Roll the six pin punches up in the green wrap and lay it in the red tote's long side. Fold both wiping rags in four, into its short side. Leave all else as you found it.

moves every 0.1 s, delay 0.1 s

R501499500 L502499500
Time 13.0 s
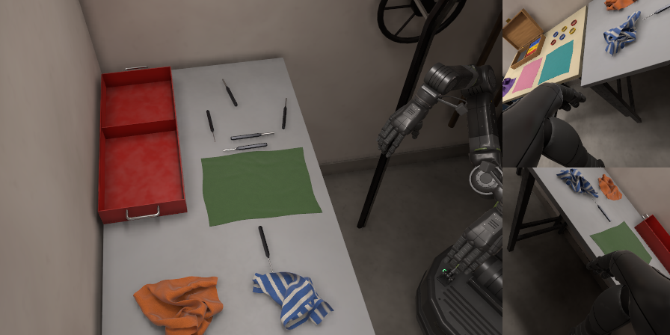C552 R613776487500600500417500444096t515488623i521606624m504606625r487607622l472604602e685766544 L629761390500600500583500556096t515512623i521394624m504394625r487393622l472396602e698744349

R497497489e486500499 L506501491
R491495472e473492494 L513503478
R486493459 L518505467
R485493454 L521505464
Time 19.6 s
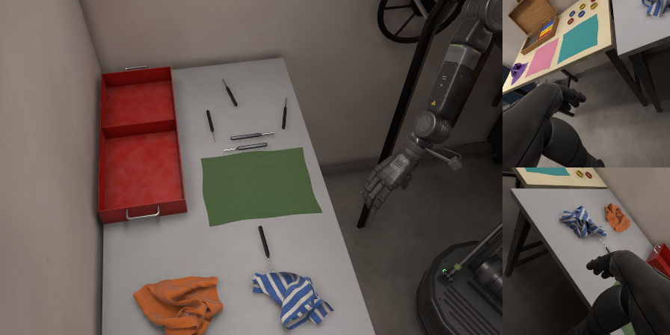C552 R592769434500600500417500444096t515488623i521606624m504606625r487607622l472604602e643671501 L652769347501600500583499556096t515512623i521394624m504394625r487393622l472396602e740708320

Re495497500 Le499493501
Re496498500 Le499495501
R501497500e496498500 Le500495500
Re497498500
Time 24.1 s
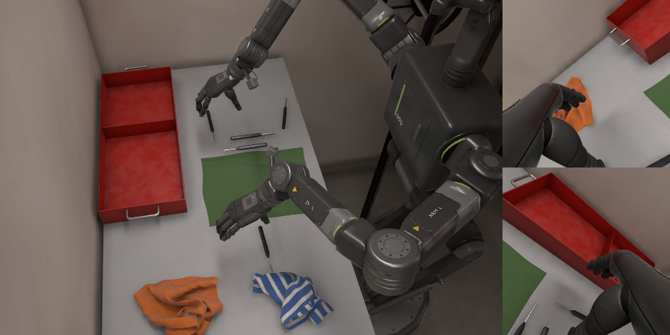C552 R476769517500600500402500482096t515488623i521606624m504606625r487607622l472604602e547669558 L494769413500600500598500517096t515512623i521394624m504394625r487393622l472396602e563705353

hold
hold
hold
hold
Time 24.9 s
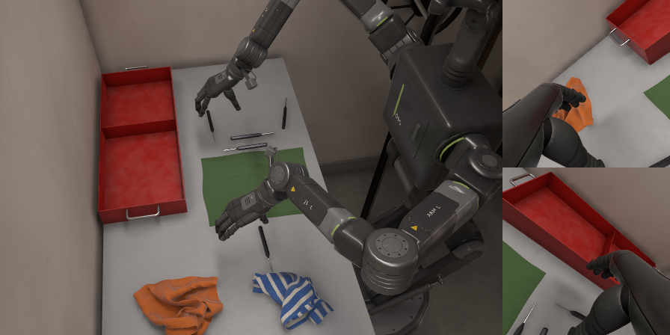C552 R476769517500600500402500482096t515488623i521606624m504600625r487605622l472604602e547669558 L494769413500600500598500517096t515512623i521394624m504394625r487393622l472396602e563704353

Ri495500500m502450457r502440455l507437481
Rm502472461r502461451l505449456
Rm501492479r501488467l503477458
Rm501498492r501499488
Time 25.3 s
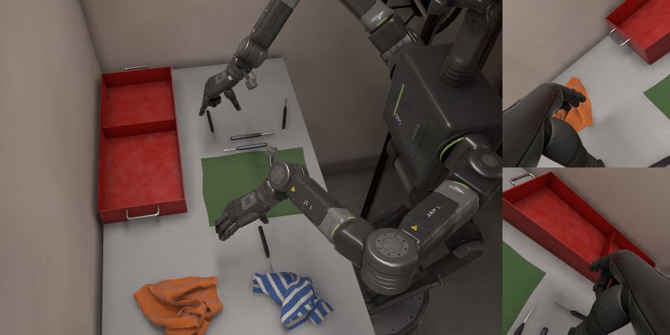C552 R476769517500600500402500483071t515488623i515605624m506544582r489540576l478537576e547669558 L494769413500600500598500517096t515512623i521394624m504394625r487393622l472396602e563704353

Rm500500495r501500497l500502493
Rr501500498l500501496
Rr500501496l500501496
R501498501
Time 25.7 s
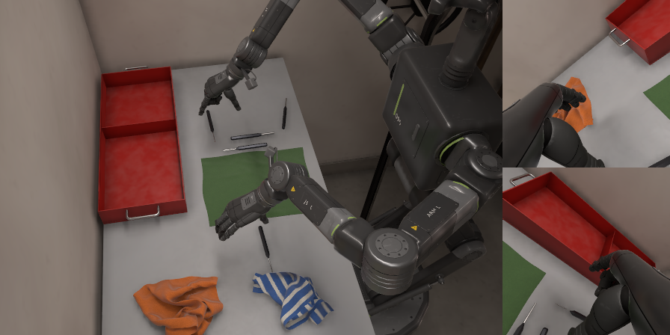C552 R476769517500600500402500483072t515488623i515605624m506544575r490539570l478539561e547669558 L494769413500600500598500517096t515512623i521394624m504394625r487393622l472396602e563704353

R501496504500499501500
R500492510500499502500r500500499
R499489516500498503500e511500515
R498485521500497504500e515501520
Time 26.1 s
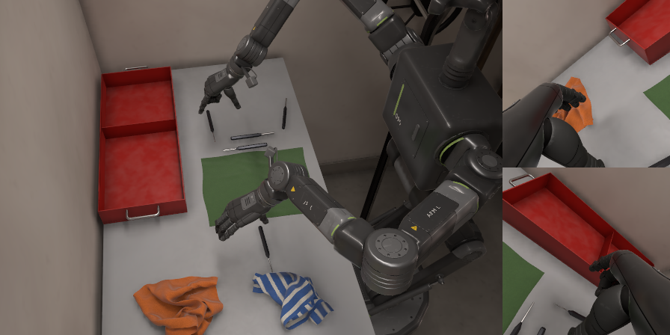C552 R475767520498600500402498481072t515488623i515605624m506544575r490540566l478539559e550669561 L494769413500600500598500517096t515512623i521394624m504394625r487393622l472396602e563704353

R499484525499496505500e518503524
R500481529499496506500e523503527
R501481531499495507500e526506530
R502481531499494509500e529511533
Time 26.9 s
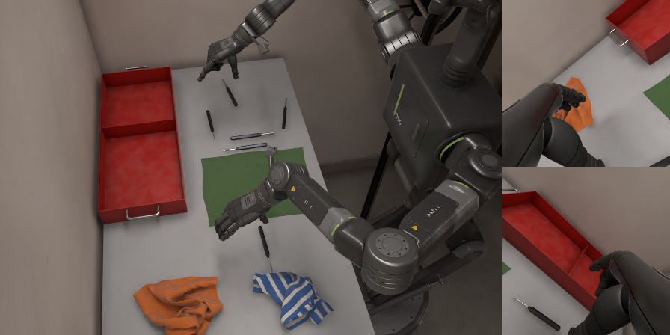C552 R475754543476597495409475467072t515488623i515605624m506544575r490540566l479539559e573679586 L494769414500600500598500517096t515512623i521394624m504394625r487393622l472396602e563705353

R504491513498490517500e530543529
R501492506497490520500e526551525
R500494497498490522500e520557519
R498500493500491520500e515558512
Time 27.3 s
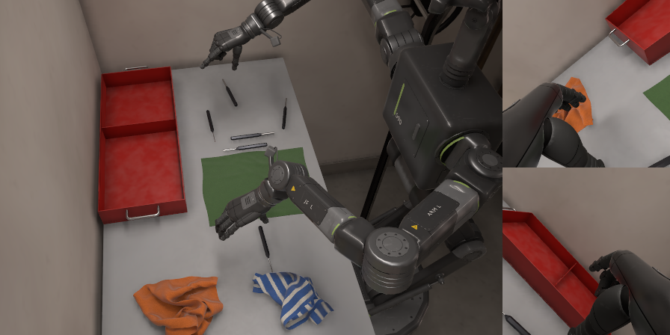C552 R475750547453588487423453456072t515488623i515605624m506544575r490540566l479539559e584699596 L494769414500600500598500517096t515512623i521394624m504394625r487393622l472396602e563705353

R499517496505494509500e507554506
R504539502509496495500
R511553499512494485500e495540497 Le500500500
R515552490513489482500e489532494
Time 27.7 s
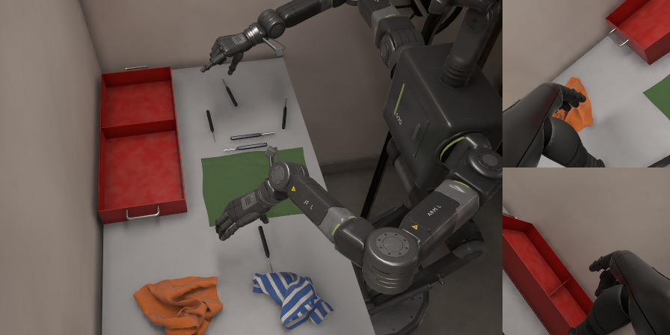C552 R475761547449586489431452446072t515488623i515605624m506544575r490540566l479539559e585719597 L494769413500600500598500517096t515512623i521394624m504394625r487393622l472396602e563705353

R518545480512484482500e483528491
R522540471510479483500e481528489
R523531466509476485500e478524487
R523523464508473487500e475520485
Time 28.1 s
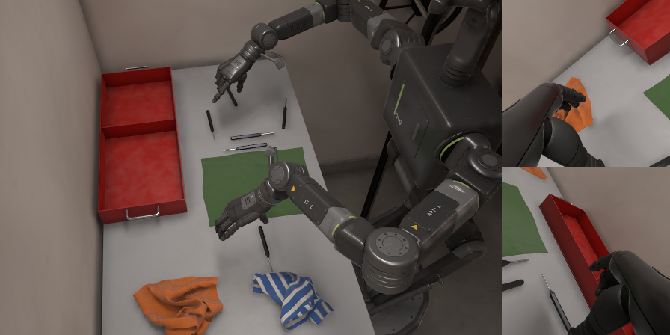C552 R483780538474596494438479425072t515488623i515605624m506544575r490540566l479539559e577730593 L494769413500600500598500517096t515512623i521394624m504394625r487393622l472396602e563704353

R523516463507472489500e474516484
R522510465506471491500e474512484
R521505468505472493500e475509484
R520501472504473494500e476506484
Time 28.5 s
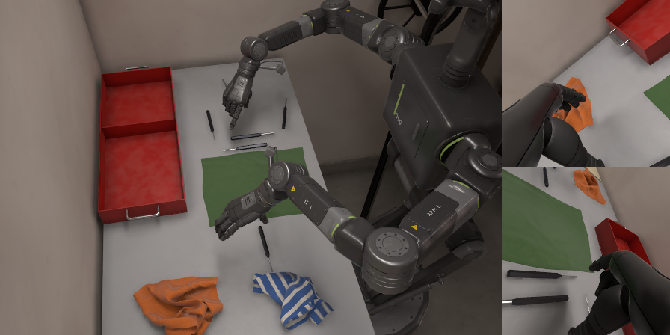C552 R492787524490599497470494405072t515488623i515605624m506544575r490540566l479539559e567735587 L494769413500600500598500517096t515512623i521394624m504394625r487393622l472396602e563705353

R518498477503476495500e480503486
R515497481502479496500e481501487
R513496485502482497500e484500489
R511495488502485498500e487500490
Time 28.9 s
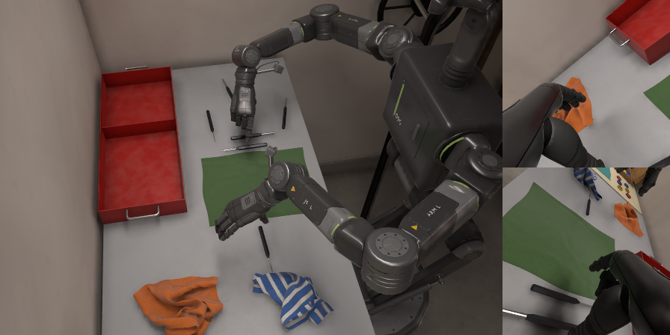C552 R499786515498600498502499400072t515488623i515605624m506544575r490540566l479539559e559736582 L494769413500600500598500517096t515512623i521394624m504394625r487393622l472396602e563704353

R507495492501489498500e491500493
R505497495500493499500e494500495
R503499497500497499500e497500498
hold
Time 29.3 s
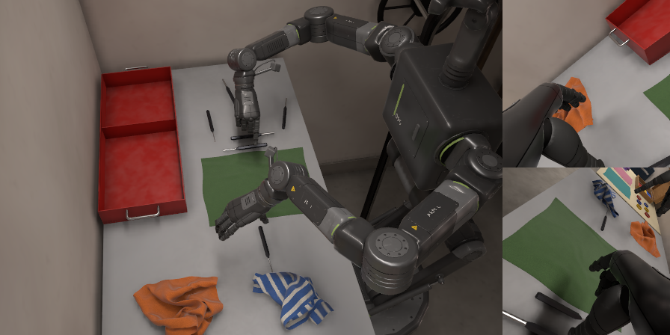C552 R502786512500600500517500401072t515488623i515605624m506544575r490540566l479539559e557736580 L494769413500600500598500517096t515512623i521394624m504394625r487393622l472396602e563704353

hold
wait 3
R502498499
hold
R502498499
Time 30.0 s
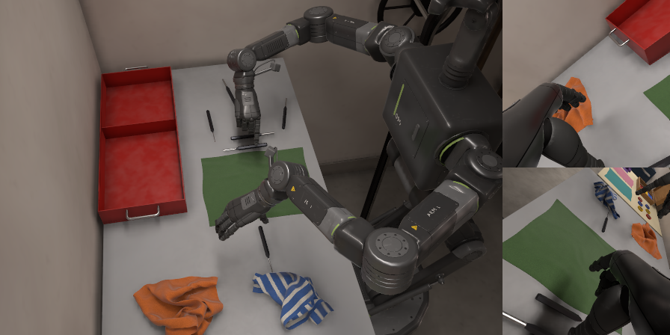C552 R502785512500600500516500401072t515488623i515605624m506544575r490540566l479539559e557736580 L494769413500600500598500517096t515512623i521394624m504394625r487393622l472396602e563704353

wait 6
R501502500t500502501i500494502
R501505500t500507502i500487502
R500507499t500512501i500484498
R500507499t500513501i500488496
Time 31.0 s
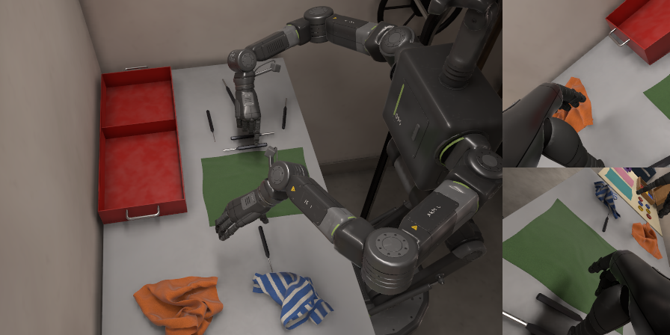C552 R502787512500600500516500401063t515492624i515596626m506544575r490540566l479539559e557736580 L494769413500600500598500517096t515512623i521394624m504394625r487393622l472396602e563704353

R500507500i500491489
R501507500t500505499i501489484
R501507500t500502497i501489487
R501507500t500506492i501490493
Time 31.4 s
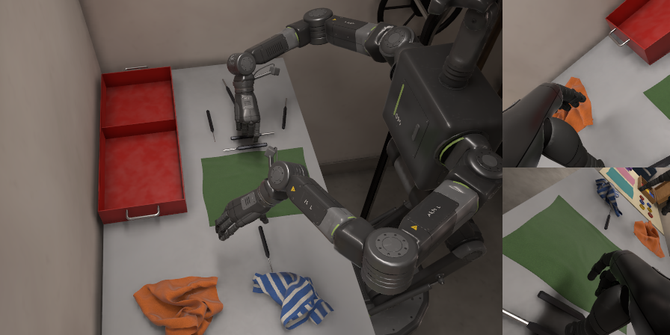C552 R501790512500600500516500401042t515504625i516579611m506544575r490540566l479539559e557738579 L494769413500600500598500517096t515512623i521394624m504394625r487393622l472396602e563704353

R500507500t501511484i501490499
R500507499t501511484i501495500
R500507499t501510489i501495500
R500507500t500509496i500497500
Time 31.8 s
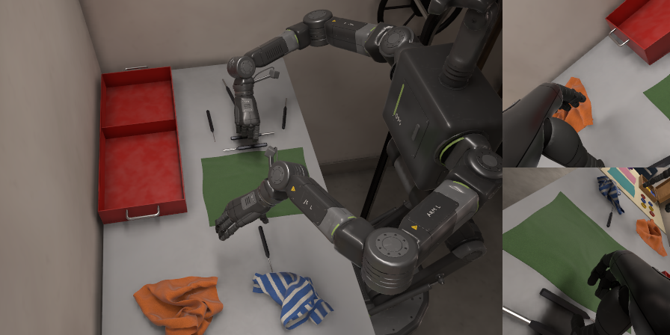C552 R501794512500600500516500401025t516516609i517569608m506544575r490540566l479539559e557739579 L494769413500600500598500517096t515512623i521394624m504394625r487393622l472396602e563704353

R500507500500499500500t501510499i500497500
R501507500t500502499i500497499m500500499
R501506499t501507497i502490496m500500497r500500497l500500498
R500507500t500501500i500499500m500500499r499500500l501500500
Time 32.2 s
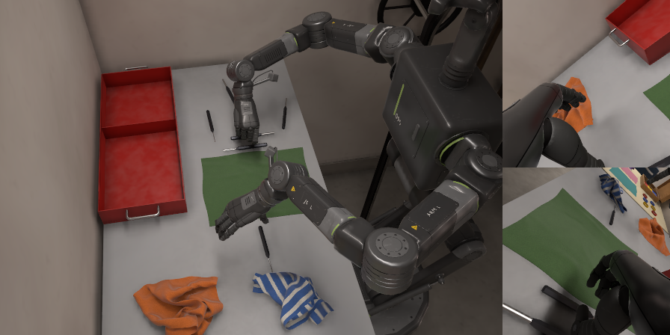C552 R501797513501600500517499402015t517524606i517566607m506544574r490540566l478539559e557740578 L494769413500600500598500517096t515512623i521394624m504394625r487393622l472396602e563704353

R500507500t500502500i499502501m500500501r500500501
R500506500t500501501i499505502r500500501l500500501
R501503499
hold
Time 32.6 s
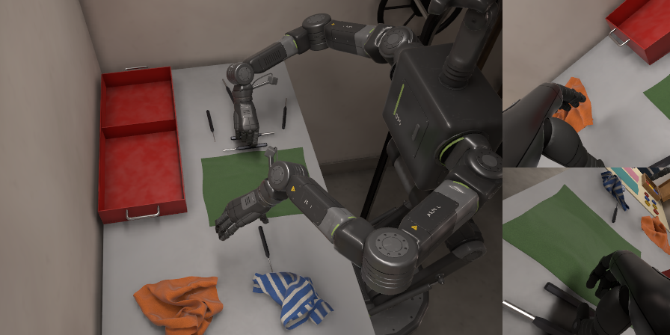C552 R501800513501600500517500402012t517527606i517565608m506543574r490540566l479539559e556741577 L494769413500600500598500517096t515512623i521394624m504394625r487393622l472396602e563704353

hold
hold
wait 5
R500505500
R500512500
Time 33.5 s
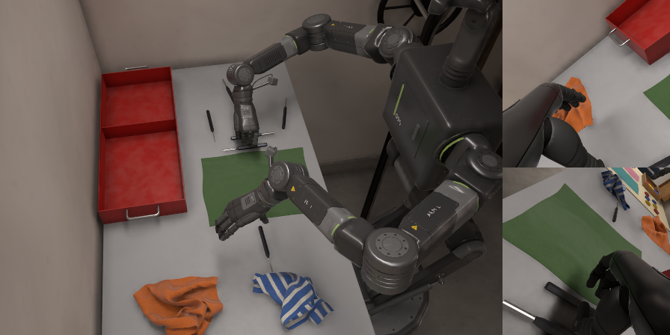C552 R500801513500600500517500401011t517528606i517566608m506543574r490540566l478539559e556742577 L494769413500600500598500517096t515512623i521394624m504394625r487393622l472396602e563704353

R500516500
R500515500
R500512501
R501508500
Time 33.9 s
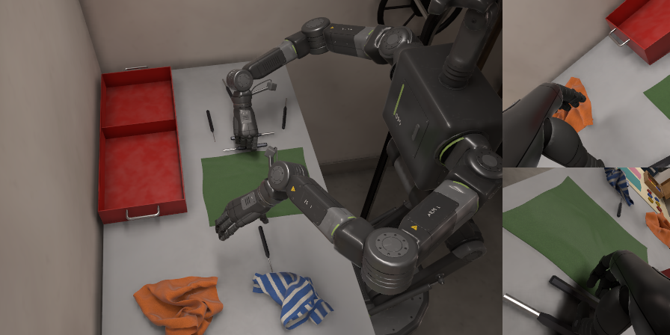C552 R500807513501600500517500402011t517528606i517566608m506543574r490540566l478539559e556744576 L494769413500600500598500517096t515512623i521394624m504394625r487393622l472396602e563704353

R501505499
R501505499
R501505499
R501506500
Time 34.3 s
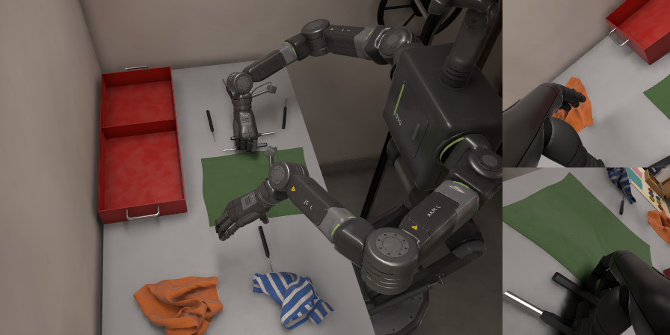C552 R500809513500600500517500401011t517528606i517566608m506543574r490540566l478539559e556745575 L494768413500600500598500517096t515512623i521394624m504394625r487393622l472396602e563704353

hold
Rt500499500
hold
hold
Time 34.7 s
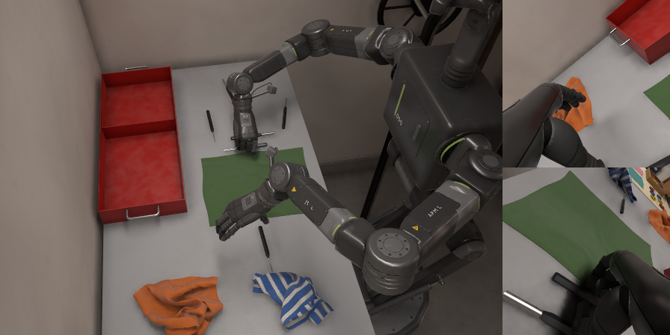C552 R500809513500600501517501401011t518528606i517566608m506543574r490540566l478539559e556745575 L494769413500600500598500517096t515512623i521394624m504394625r487393622l472396602e563704353

Rt500499501
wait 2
R502503501t499500501
R502501501
hold
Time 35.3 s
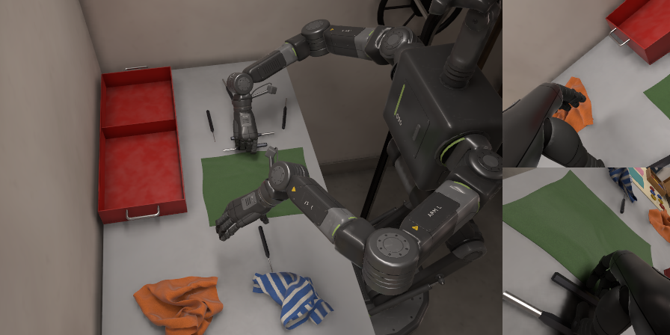C552 R500809513500600501517501401012t517527607i517566608m506543574r490540566l478539559e556745575 L494769413500600500598500517096t515512623i521394624m504394625r487393622l472396602e563704353

R501501501499500500500
hold
Rt500501500
Rt500500499
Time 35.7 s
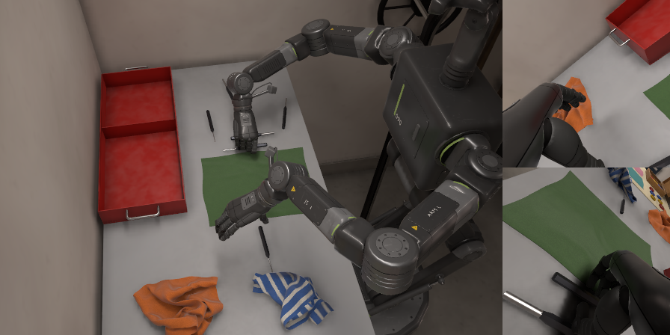C552 R500809513500600500517500401012t517528607i517566608m506543574r490540566l478539559e556745575 L494769413500600500598500517096t515512623i521394624m504394625r487393622l472396602e563704353

Rt500506499i501495500
hold
Rt500504500i500495500
Rt500502500i500495500
Ri500495500
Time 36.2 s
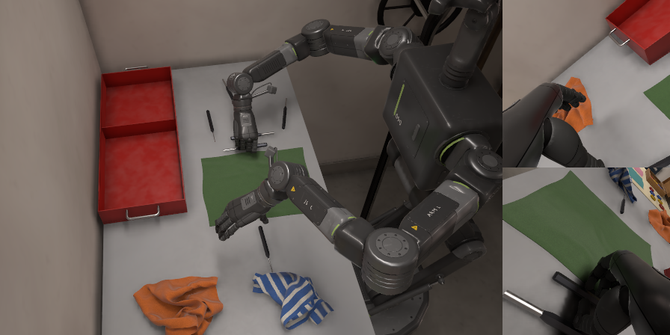C552 R500809513500600500517500401004t517533606i518561608m506543574r490540566l478539559e556745575 L494769413500600500598500517096t515512623i521394624m504394625r487393622l472396602e563704353

Rt500501500i500500499
Rt500503500i500502500
Rt500503500
Rt500504500
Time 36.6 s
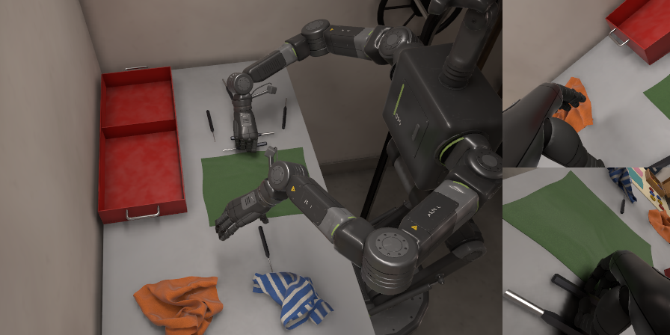C552 R500809513500600500517500401002t517535606i518560608m506544574r490540566l478539559e557745575 L494769413500600500598500517096t515512623i521394624m504394625r487393622l472396602e563704353

Rt500499500i500499500
Rt500500499i500497499m500500499r500500499
Rt501501498i501496498m500500497r500500497l501500497
hold
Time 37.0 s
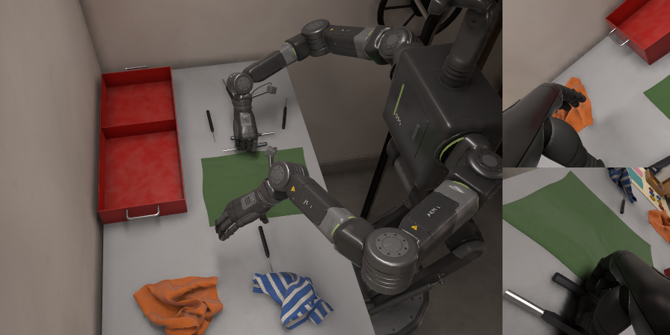C552 R500809513500600500517500401001t517536606i518559608m506544574r490540565l478539559e557745575 L494769413500600500598500517096t515512623i521394624m504394625r487393622l472396602e563704353

Rt501503498i501496498m500500497r500500497
Rm500500497r500500497l500500498
Ri500497499m500500497l500500498
R501498499m500500497r500500497l500501498
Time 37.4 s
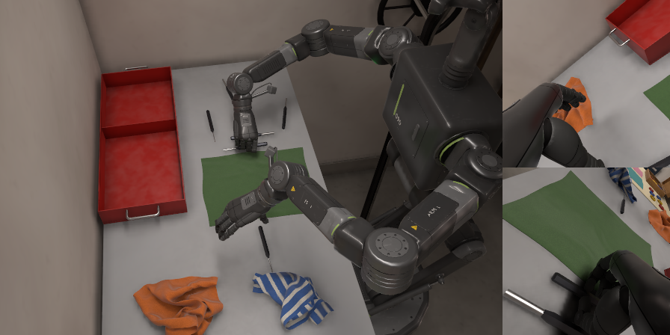C552 R500810513500600500517500401001t518535606i519558607m506544570r490540561l479539556e557745575 L494769413500600500598500517096t515512623i521394624m504394625r487393622l472396602e563704353

Rm500500497l501501498
hold
Rm500500497r500501498l500501498
R501498499
